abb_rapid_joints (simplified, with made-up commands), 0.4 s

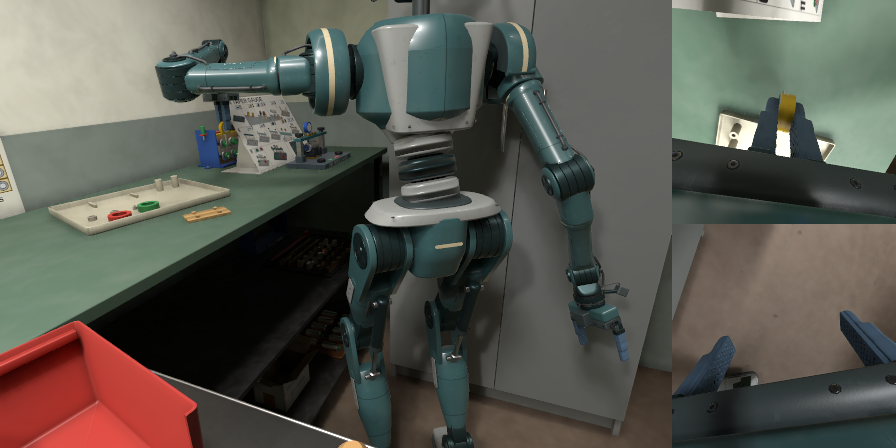R joints -42 7 26 56 10 -31 58, -156 -444 494, -27 -21 -94, -96 -5 29, 110. L joints 91 82 -76 97 92 -105 -30, 398 473 1073, 0 0 -100, -72 -69 0, 13. Torso joints 424. Base. Camera -870 368 1181, 93 -16 -34, -19 -98 -5
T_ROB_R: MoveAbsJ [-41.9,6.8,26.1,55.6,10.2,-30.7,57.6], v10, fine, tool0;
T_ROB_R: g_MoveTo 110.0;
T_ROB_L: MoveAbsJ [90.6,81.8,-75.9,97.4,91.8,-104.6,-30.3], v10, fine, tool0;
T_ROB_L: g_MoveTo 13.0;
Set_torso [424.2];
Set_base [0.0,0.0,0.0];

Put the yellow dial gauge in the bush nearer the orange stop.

T_ROB_R: MoveAbsJ [-41.8,6.9,26.1,55.5,10.3,-30.7,57.5], v10, fine, tool0;
T_ROB_L: MoveAbsJ [91.7,68.1,-73.3,98.1,92.9,-108.1,-12.5], v300, fine, tool0;
T_ROB_L: g_MoveTo 7.2;
Set_base [-0.1,-0.1,0.0];
